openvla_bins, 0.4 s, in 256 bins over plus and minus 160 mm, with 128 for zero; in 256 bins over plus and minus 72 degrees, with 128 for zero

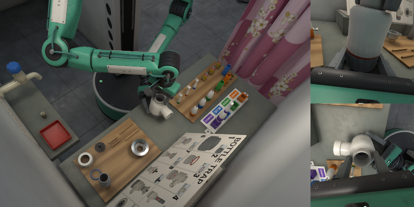R 19 -22 910, -13 50 86, -84 -52 18, 52. L 6 27 1001, 29 88 -37, -94 21 -25, 71. Base. Camera 1696, 11 -49 -86

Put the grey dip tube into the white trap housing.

125 128 106 128 128 128 120 128 128 128 128 128 128 150 128 128 128
